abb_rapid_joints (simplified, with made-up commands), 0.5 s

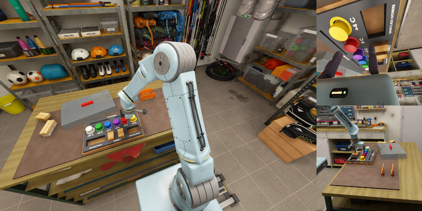R joints 3 31 28 116 -19 38 -70, 481 178 103, 0 17 -99, -100 1 0, 68. Torso joints 582. Base. Camera 16 156 672, 66 -24 -71, -35 -94 0
MoveAbsJ [2.5,30.8,28.2,116.2,-19.1,37.9,-69.9], v10, fine, tool0;
g_MoveTo 68.3;
Set_torso [582.2];
Set_base [0.0,0.0,0.0];

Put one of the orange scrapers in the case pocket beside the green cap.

MoveAbsJ [10.2,36.3,25.3,102.8,-25.7,50.4,-83.4], v300, fine, tool0;
Set_base [0.0,0.2,0.0];
